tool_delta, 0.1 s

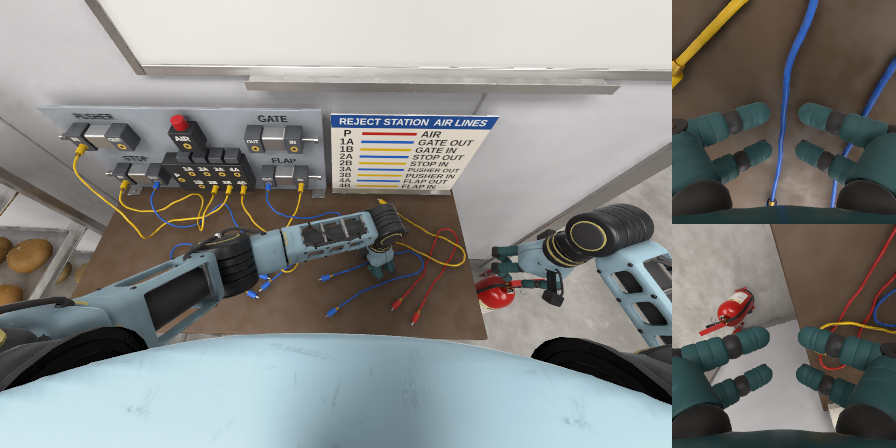R 389 545 163, 0 100 0, -95 0 31, 20, tips 19 -18 109, 19 18 109, -19 18 109, -19 -18 109. L 100 673 241, 1 100 1, 46 0 -89, 20, tips 18 18 109, 19 -18 109, -19 -18 109, -19 18 109. Base. Head 1 62. Camera 675, 0 88 47, 100 0 0

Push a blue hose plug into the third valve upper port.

R500500500500500500501t500499499i500500500m500500500r500500500 L500500494500500500501t500500500i500500500m500501500r500499500
